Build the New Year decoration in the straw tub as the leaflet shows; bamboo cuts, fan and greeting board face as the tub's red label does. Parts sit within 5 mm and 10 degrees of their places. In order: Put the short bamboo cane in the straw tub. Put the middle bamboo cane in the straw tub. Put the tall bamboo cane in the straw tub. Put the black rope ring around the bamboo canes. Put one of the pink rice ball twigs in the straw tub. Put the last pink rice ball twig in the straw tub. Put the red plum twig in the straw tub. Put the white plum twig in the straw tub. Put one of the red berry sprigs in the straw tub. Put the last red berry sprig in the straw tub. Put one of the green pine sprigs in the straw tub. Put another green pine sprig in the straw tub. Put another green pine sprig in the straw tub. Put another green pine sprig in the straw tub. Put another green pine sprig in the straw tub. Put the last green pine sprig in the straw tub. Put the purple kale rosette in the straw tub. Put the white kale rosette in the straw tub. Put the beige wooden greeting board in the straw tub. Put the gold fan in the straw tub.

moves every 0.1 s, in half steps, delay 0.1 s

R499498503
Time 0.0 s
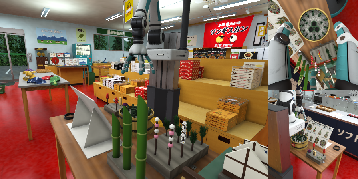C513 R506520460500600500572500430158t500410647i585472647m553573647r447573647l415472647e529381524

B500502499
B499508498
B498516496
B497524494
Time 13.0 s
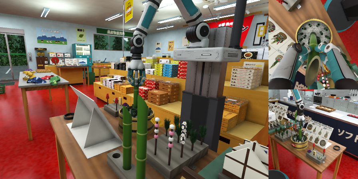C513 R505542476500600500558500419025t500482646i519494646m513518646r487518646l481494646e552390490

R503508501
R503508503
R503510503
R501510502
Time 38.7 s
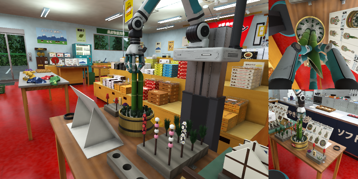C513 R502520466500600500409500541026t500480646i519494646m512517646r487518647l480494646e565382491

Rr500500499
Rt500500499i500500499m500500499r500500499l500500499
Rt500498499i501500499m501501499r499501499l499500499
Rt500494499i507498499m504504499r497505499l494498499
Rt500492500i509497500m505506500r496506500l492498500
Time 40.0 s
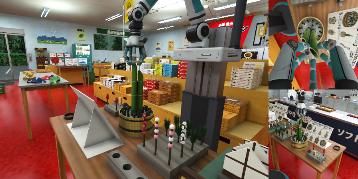C513 R502507466500600500409500541044t500470647i528491647m517524647r482524646l472491646e573377494

R501438502
R501446502
R502458504
R502476504
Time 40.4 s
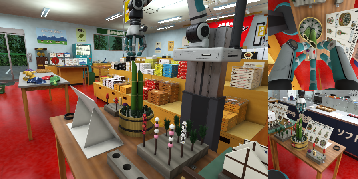C513 R502494466500600500409500541044t500470647i528491647m517524647r482524646l472491646e581375497

R501490502
hold
hold
hold
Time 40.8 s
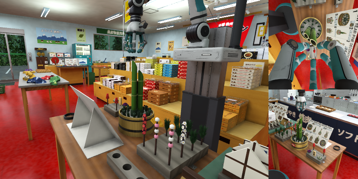C513 R502491466500600500409500541044t500470647i528491647m517524647r482524646l472491646e582374498

B500496500
B500487500
B501475500
B501464500
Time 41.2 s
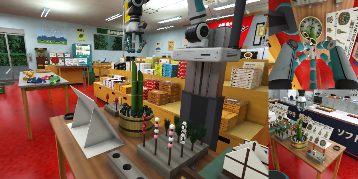C513 R500491468500600500409499541044t500470647i528491647m517524647r482524646l472491646e581374499

R495500509 B501454500
B501446500
B501441500
B501437500
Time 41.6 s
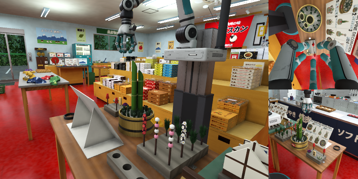C513 R486491486500600500409500541044t500470647i528491647m517524647r482524646l472491646e569374515

B502436500
B502437499
B501440499
B501446500
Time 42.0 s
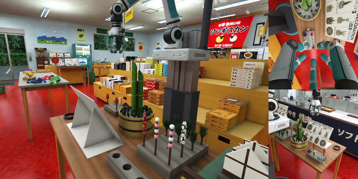C513 R469491508500600500409500541044t500470647i528491647m517524647r482524646l472491646e552374537

B501454500
B501462500
B501473500
B500484500
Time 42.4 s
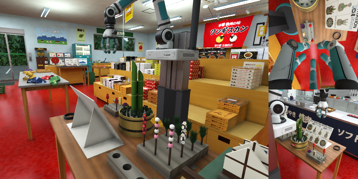C513 R457491524500600500409500541044t500470647i528491647m517524647r482524646l472491646e539374553

hold
hold
hold
hold
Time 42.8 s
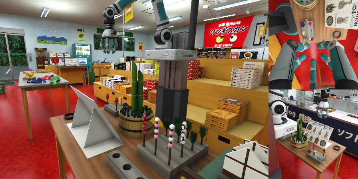C513 R456491525500600500409500541044t500470647i528491647m517524647r482524646l472491646e536374557

hold
hold
Rt500494502i508497503m503504501r497504502l492497503
Rt500477506i527491506m514519505r487519506l473491506
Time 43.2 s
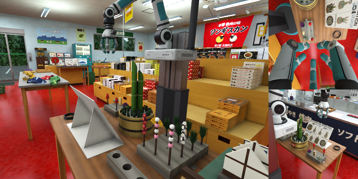C513 R456491525500600500409500541044t500470647i528491647m517524647r482524646l471491646e536374556

Rt500456504i563479496m525534504r475534504l437479497
Rt500449499i568478487m528539500r472538500l433478487
Rt500464495i557481478m524533495r476533495l449483483
Rt500479495l474492486
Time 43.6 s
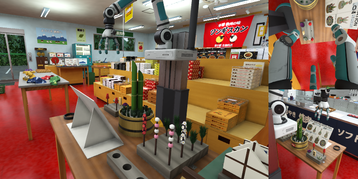C513 R456491525500600500409500541132t500422651i590471645m542558651r458558651l411471645e536374556

Rt500491497i514495489l487496491
Ri507498494l489497491
Rt500503499m500500499r500501499
R487508495497506499500t500511500m498497500r502497500
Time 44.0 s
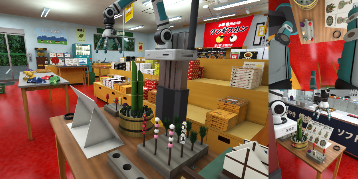C513 R456491525500600500409500541158t500409647i611464630m552572647r447572647l391465632e536374556

R469518485492512497500t500513500m496494500r504494500
R457528482489516496500t500511500m495492500r506492500
R452534482489520496500t500508500m494491500r506492500
R453538484489520496500t500506499m494491499r506492499
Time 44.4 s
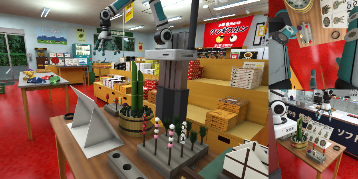C513 R449496522502600495413505550142t500423647i612464629m547565647r453565647l388464629e529377554

R454540486489520496500t500504500m494492500r506492500
R457542491489520496500t500504500m494492500r506492500
R460544494489520496500t500505500m493491500r506491500
R463546497489522496500t500507500m493491500r506491500
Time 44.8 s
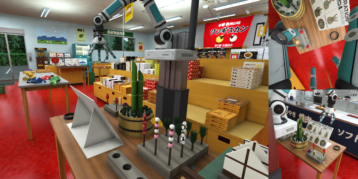C513 R438506518505599487423512562122t500429647i612464629m540555647r460556647l387464629e516383552

R464546499490522498500t500507500m493491500r506491500
R462548499490522498500t500508500m494491500r506491500
R465550500489520496500t500508500m493491500r507491500
R466550502491520495500t500508500m493490500r507491500
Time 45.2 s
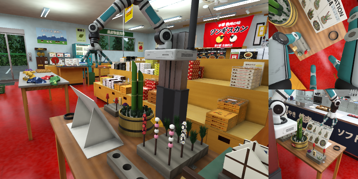C513 R430517517505598479435520573099t500438647i612464629m532544647r467545647l387464629e505391551

R466550502491522495500t500508500m493490500r507491500
R469552503490522498500t500508500m493490500r507490500
R470552502490522498500t500509500m493490500r507490500
R469550505491522495500t500510500m493490500r507490500
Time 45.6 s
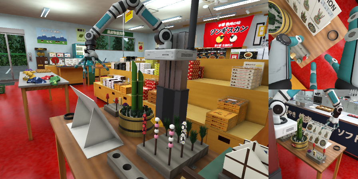C513 R422528517505596471448527581074t500448647i612464629m524533647r475534647l387464629e495400551

R469552505491522495500t500511500m493490500r507490500
R471552504490520498500t500512500m493490500r507490500
R471552504490520498500t500512500m493491500r508490500
R469552505492522497500t500512500m496495499r504495499
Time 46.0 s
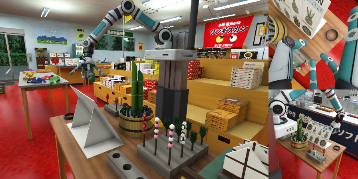C513 R415540517503593464463535586047t500462647i612464629m516522647r483523647l387464629e487410553

R471552504492522497500t500511500m497496499r504495499
R471552504490522498500t500511500
R472552506490522498500t500504498m497496498r503495498l501500501
R472552506492522497500t500501500m499500500r500499500l500499500
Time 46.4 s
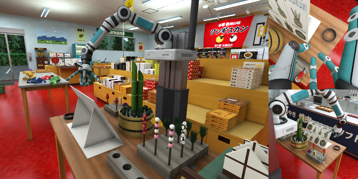C513 R408552518500591458479541589029t500475647i612464629m513517646r487518647l387464629e480421554

R474552505492522497500t500502500
R474552505490522498500t500505499i500500501m499498499r502498499l501500501
R474552505490522498500t500500501i501500500m501500500r500501500l500501500
R473554503490522498500t500502500
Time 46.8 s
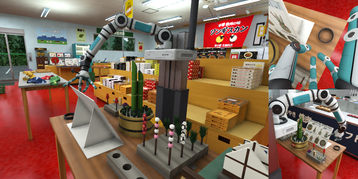C513 R401564519495588452495547588024t500478646i613463629m511516646r488516646l388463629e475434556

R475556503490522498500t500504498i499500501m498498499r502497499l501501501
R476558504492522497500t500501500i500500499m501501501r499501501l499499499
R474558505492522497500
R475560503490522498500t500498501m501502501
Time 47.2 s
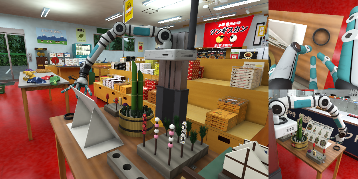C513 R395577519490585448511553584023t500480646i612464630m511516646r489515646l388464629e472448558

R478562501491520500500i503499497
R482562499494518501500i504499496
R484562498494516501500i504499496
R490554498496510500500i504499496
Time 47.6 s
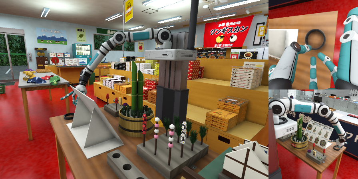C513 R390591519483582445524558578026t500479646i610464632m512517646r488517647l387463629e471464559

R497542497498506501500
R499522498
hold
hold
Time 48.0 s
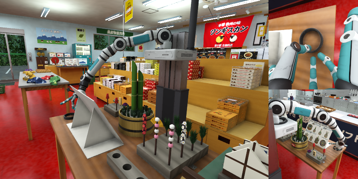C513 R388599519481581444527559576026t500479646i611464631m512517646r488517647l387463629e473476559

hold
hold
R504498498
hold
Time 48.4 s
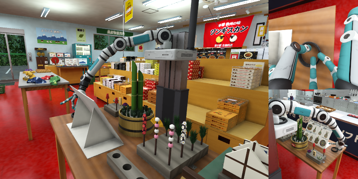C513 R388599519481581444527559576026t500479646i611464631m512517646r488517647l387463629e473476559

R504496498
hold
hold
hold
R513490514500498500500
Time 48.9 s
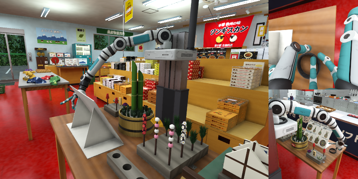C513 R389599519481581444527559576026t500479646i611464631m512517646r488517647l387463629e473476559

R527482530500494500500
R545480541500492500500
R560484545500492500500
R564494539500492500500
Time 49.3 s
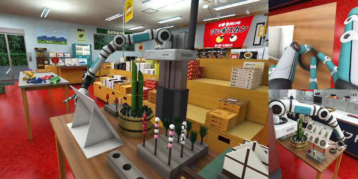C513 R394597524483581444524559577026t500479646i611464631m512517646r488517647l387463629e471468562

R558504531500492500500
R542514521
R527518512
R513512505
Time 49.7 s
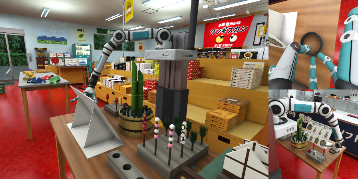C513 R406597531485581443520559578026t500479646i611464631m512517646r488517647l387463629e471461566

hold
hold
hold
R502500499
R502504499
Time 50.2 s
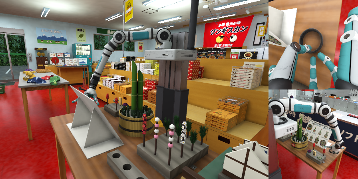C513 R407599532485581443520559578026t500479646i611464631m512517646r488517647l387463629e471462567

R502508499
R502510499
R502508499
R502508499
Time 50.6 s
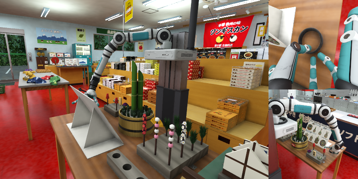C513 R407601532485581443520559578026t500479646i611464631m512517646r488517647l387463629e471464567

R502508499
R504510498
R502508499
R502508499
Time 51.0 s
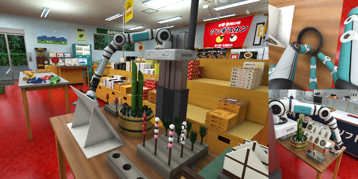C513 R407604531486581443520559578026t500479646i611464631m512517646r488517647l387463629e471467567

R502508499
R502508499
R502506499
R503506501
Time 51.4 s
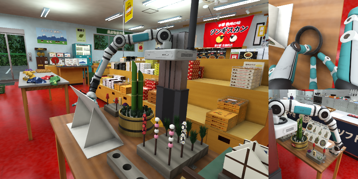C513 R407606531485581443520559578026t500479646i611464631m512517646r488517647l387463629e471469566

R503506501
R503506501
R502506499
R502498499
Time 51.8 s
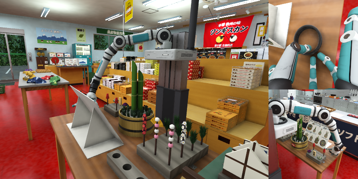C513 R407607531485581443520559578025t500479646i611464631m512516646r487516646l387463629e471471566

hold
Rm501501501
hold
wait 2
R502500499498498501500
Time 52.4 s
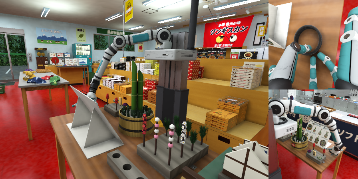C513 R407607531485581443520559578025t500479646i611464631m512516646r488516646l387463629e471471566

Rt500501500i502499498m499499500r501500500
Rt500504500m497497500r503497500
hold
Rt500504500m497497500r503497500
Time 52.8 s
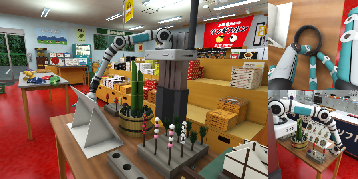C513 R407607531486581443519559578021t500481646i611464631m511515646r489515646l387463629e472471567

Rt500504500m497496500r503496500
R503498501500500500500t500504500
Rt500504500m497496500r503496500
Rt500504500m497496500r503496500
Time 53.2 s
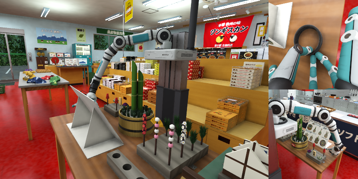C513 R407608531486581443519559578012t500485646i612464630m508511647r492511647l387463629e472472567

Rt500499500m497496500r503496500
Rm500500499r504496500
R502498499t500502499i501500499m499498499r501499499l501501501
Ri500500499l502501502
